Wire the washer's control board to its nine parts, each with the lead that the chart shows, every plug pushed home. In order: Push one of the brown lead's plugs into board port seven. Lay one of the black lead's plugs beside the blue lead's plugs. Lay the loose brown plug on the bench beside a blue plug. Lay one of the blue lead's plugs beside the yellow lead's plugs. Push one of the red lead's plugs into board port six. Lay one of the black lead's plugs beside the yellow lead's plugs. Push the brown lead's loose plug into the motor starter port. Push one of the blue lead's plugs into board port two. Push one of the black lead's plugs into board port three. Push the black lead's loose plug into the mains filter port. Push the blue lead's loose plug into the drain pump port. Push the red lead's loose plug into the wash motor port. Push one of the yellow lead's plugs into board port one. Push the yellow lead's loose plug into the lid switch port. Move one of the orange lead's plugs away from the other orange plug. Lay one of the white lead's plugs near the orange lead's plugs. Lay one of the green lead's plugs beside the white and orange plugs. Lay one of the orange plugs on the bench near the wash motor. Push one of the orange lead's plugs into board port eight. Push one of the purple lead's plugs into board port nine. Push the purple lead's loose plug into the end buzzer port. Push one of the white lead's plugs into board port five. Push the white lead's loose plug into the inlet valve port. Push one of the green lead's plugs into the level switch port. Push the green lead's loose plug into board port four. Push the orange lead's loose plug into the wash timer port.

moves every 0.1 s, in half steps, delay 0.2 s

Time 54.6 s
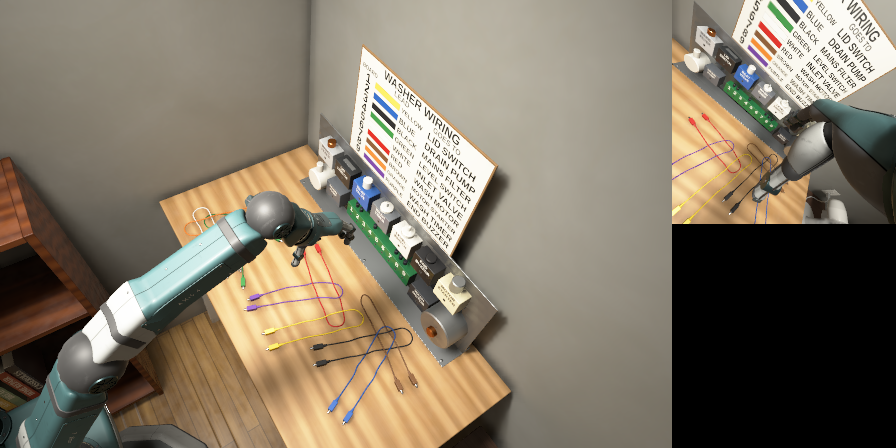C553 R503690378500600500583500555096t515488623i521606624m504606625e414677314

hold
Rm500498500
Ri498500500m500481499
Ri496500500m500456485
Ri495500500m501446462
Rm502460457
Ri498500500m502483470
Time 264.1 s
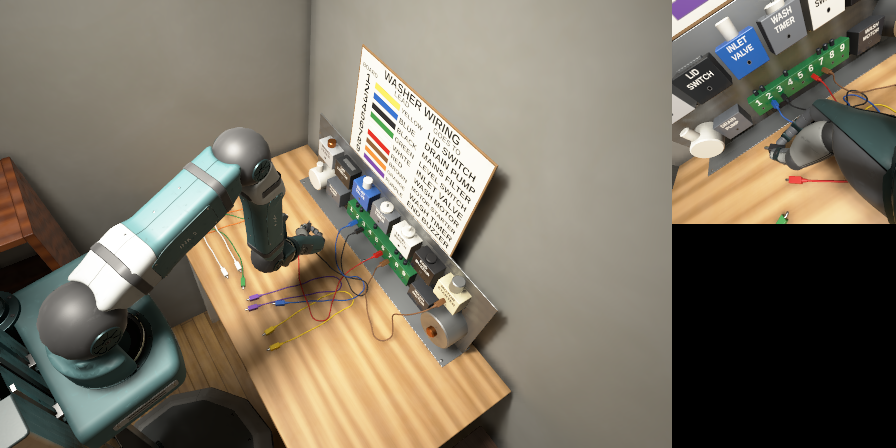C553 R496753439492547588592537488000t516537624i516558625m507545563e467635387

R485448561519534553500
R483452565517536552500
R483454565516536552500
R481456568513538552500
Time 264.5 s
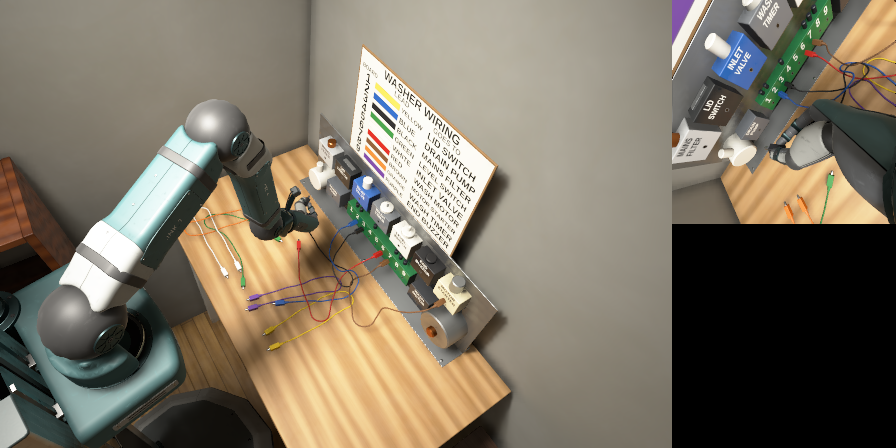C553 R493739452502530596562574476000t516537624i516558625m507545563e457620387

R481462573511540552500
R483476583508540548500
R489492585506536543500
R509512570502526528500
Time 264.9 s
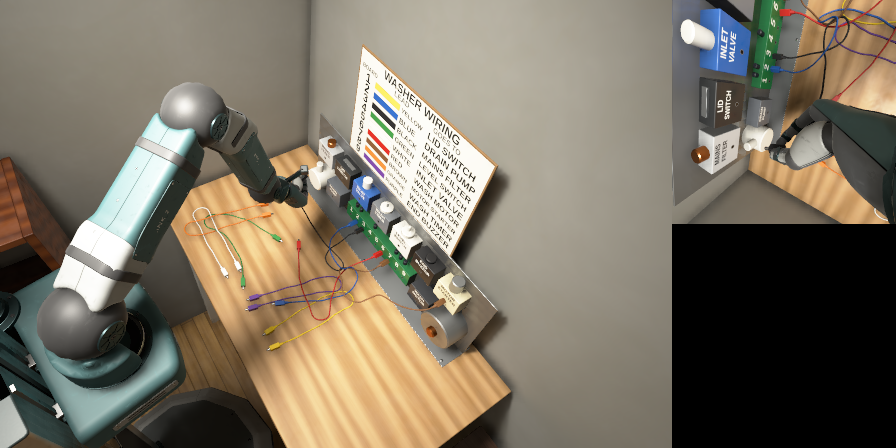C553 R490731467520525595523593471000t516537624i516558625m507545563e450615388

R529524551501514512500
R537522530500508504500
R532512522
R527504517500502500500
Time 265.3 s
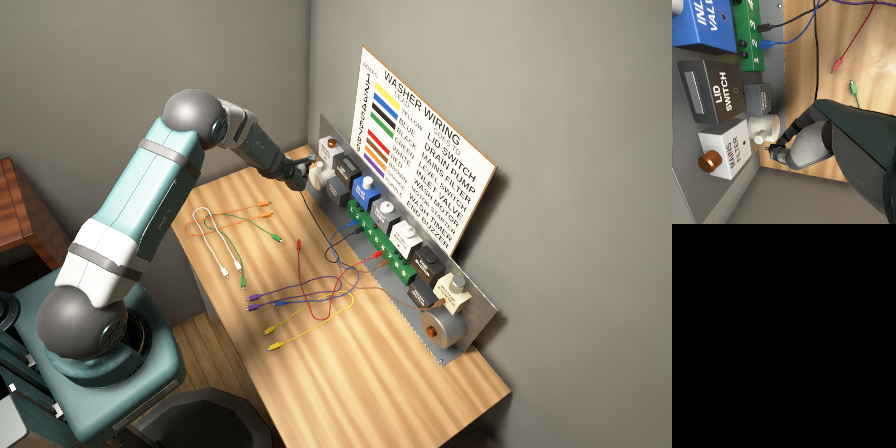C553 R494734479528527592507595470000t516537624i516558625m507545563e450622392

R524502514500502500500
R516500508
hold
hold
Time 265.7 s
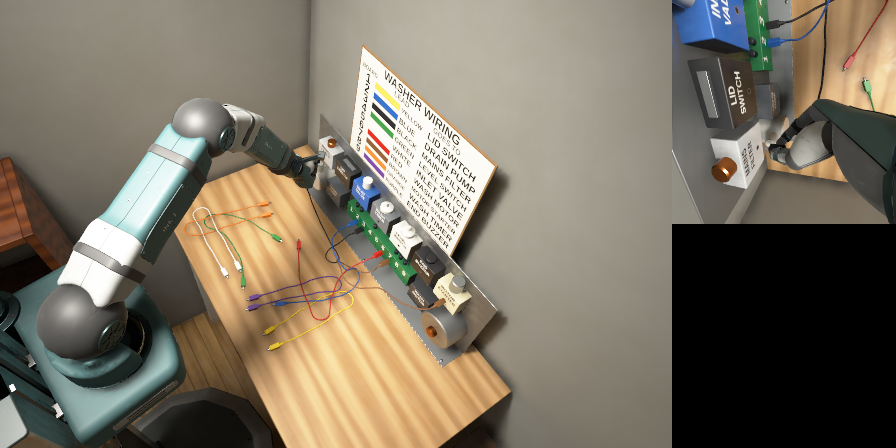C553 R500735482530527591506595469000t516537624i516558625m507545563e452627393

hold
hold
hold
hold
hold
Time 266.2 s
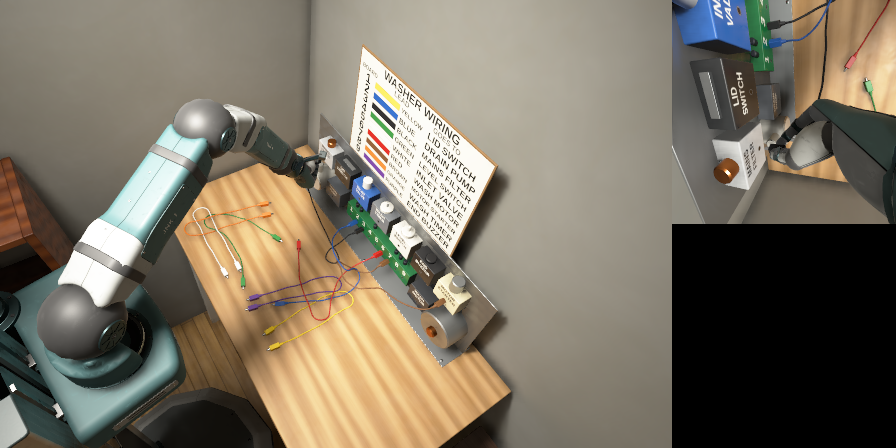C553 R500735482530527591506595470000t516537624i516558625m507545563e452627393

hold
hold
hold
hold
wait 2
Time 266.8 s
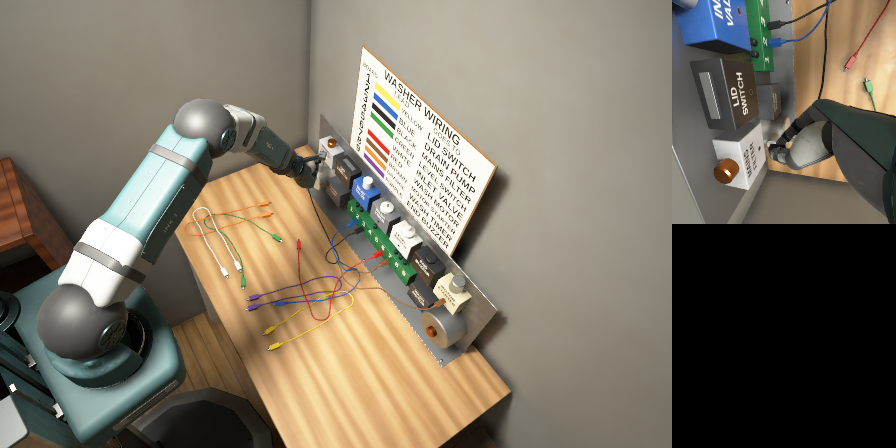C553 R500735482530527591506595470000t516537624i516558625m507545563e452627393

hold
hold
hold
hold
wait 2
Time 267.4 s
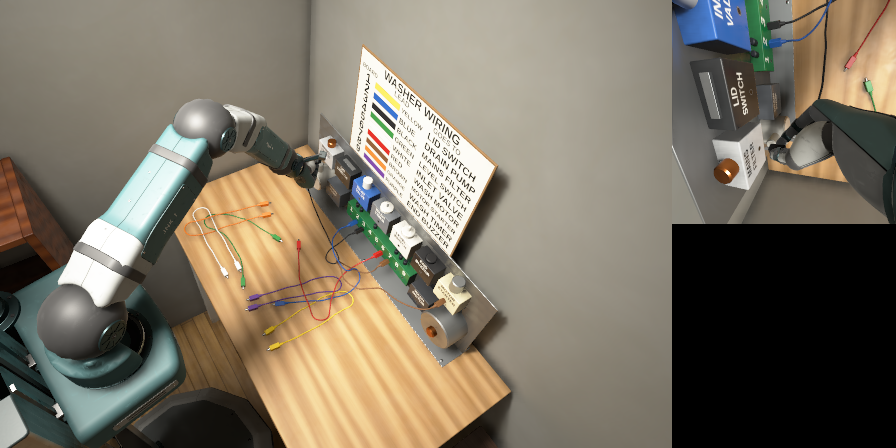C553 R500735482530527591506595470000t516537624i516558625m507545563e452627393

hold
hold
hold
hold
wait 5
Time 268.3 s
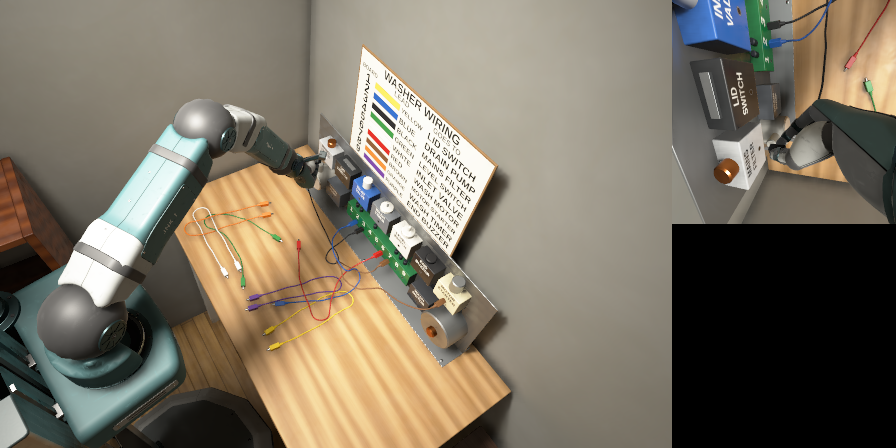C553 R500735482530527591506595470000t516537624i516558625m507545563e452627393

hold
hold
hold
hold
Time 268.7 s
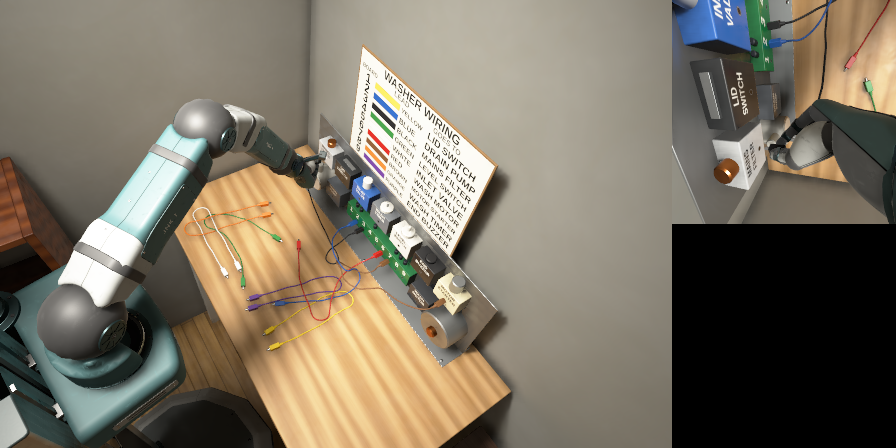C553 R500735482530527591506595470000t516537624i516558625m507545563e452627393

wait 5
R502498501504500497500
R503496504506500496500
R505498504
R506500505
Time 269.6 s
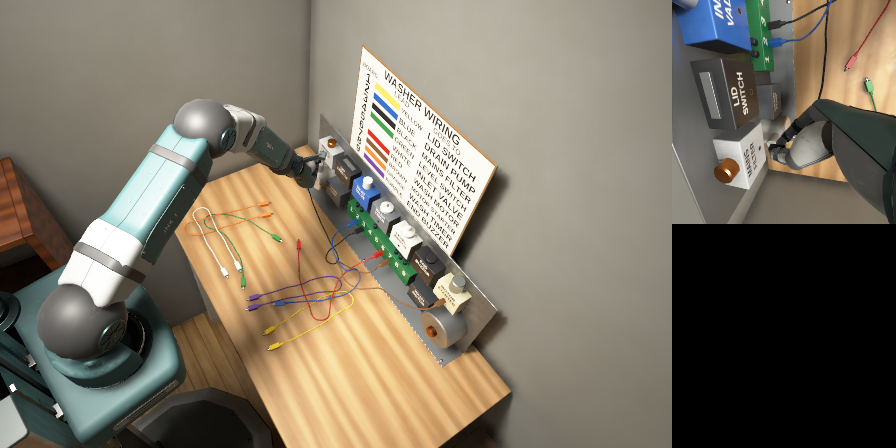C553 R500735482531526592507595471000t516537624i516558625m507545563e452627393

R509500504
R507498503
R506498505
R509496509
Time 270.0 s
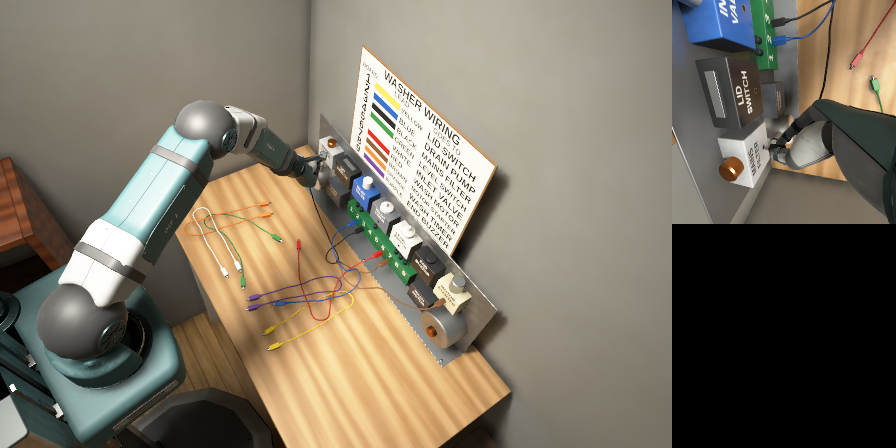C553 R501735483531524592508596472000t516537624i516558625m507545563e453628393

R511496510
R513496510
R514496513502502501500
R515496516
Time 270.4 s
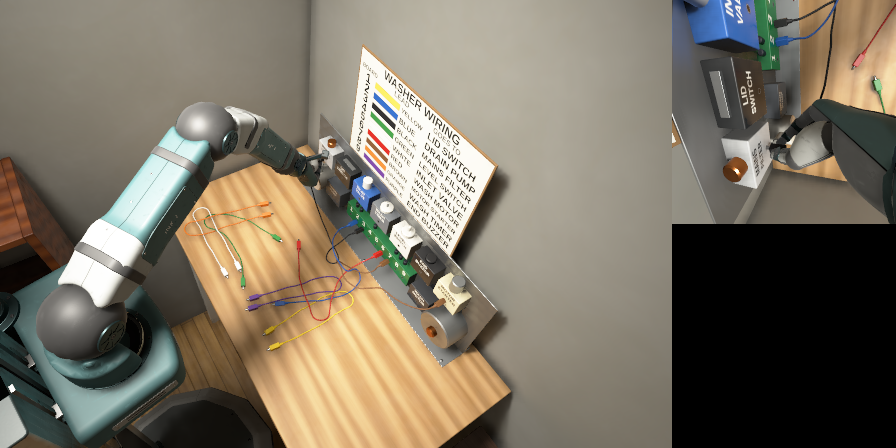C553 R502734484531525592508596472000t515538624i516558625m507545563e453629393

R515494516
R517494517
hold
hold
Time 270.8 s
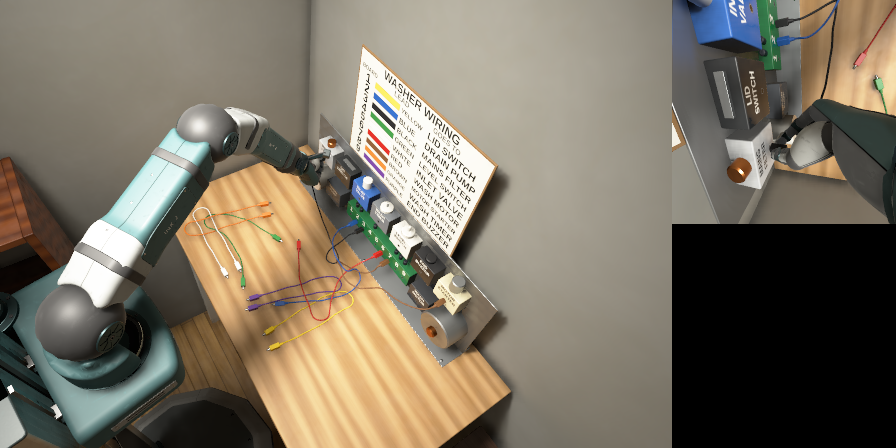C553 R504734485532525591507596472000t515539624i516559625m507545563e454630393

hold
R506498507
R502498501500500500500t504523490
R502500501t503515493i504481492m499500502
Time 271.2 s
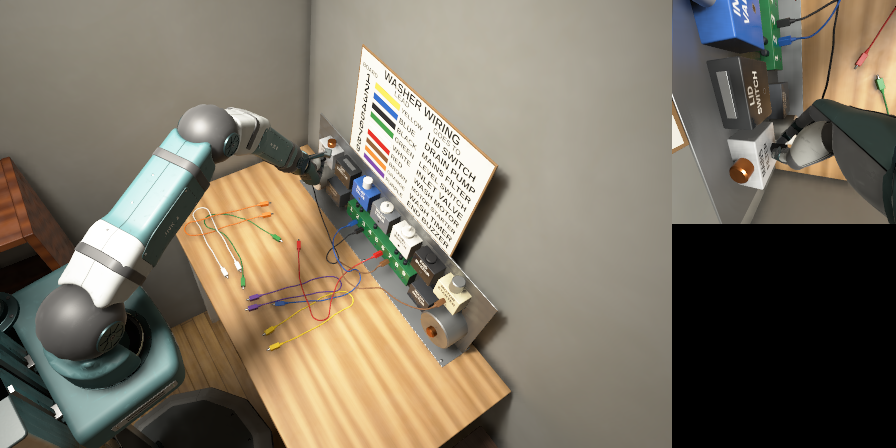C553 R504734485532525591507596471000t514539624i516560625m507545563e454630393

Rt501501499i501494498m499500505
R502498501t501492501i500504500m500497508
Rt500491501i498506500m500499508
Rt501490501i499505500m500500506
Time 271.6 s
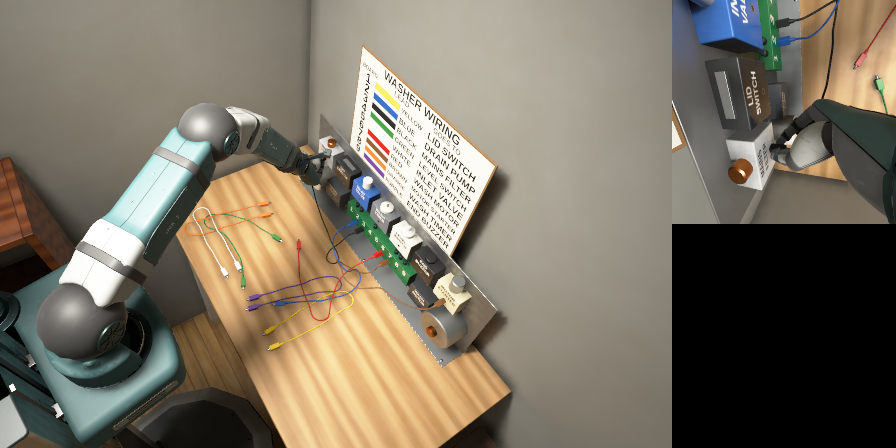C553 R504734485532525591507596471001t515536624i516561625m506544568e454629393

Rt500496500
Ri500501500m500500502
R496500498i500499500m500500501
R487494485
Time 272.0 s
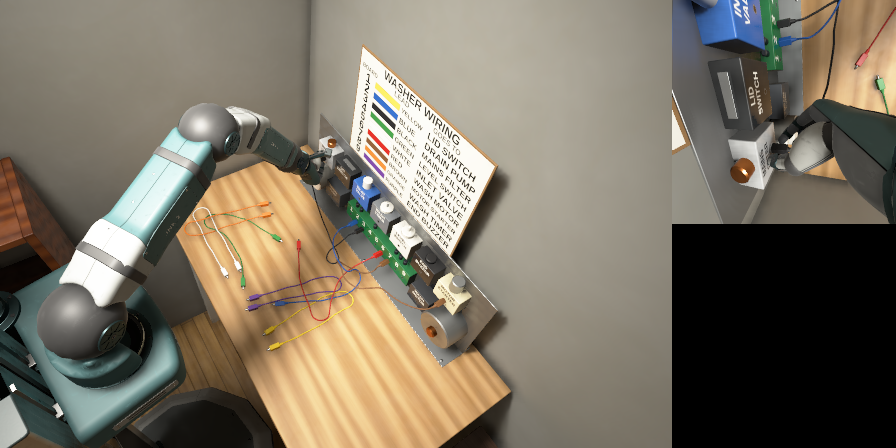C553 R504734485532525591507596471011t515528625i515566625m506543573e454629393

R476488471
R464484463500498500500
R452482460500496500500
R434480458500492500500
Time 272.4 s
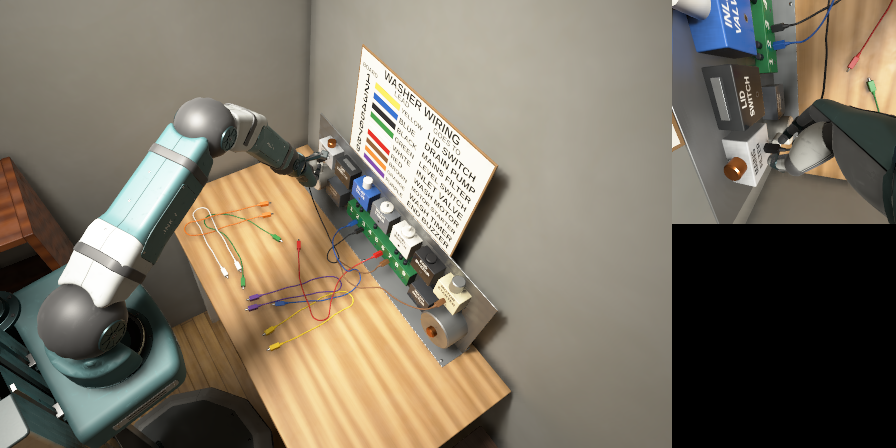C553 R499732480531525592507596472011t515528624i515565625m506543574e452624392

R417480455499488497500
R417484446497476488500
R431490441493466477500t500497500i500503500
R460502444489458466500
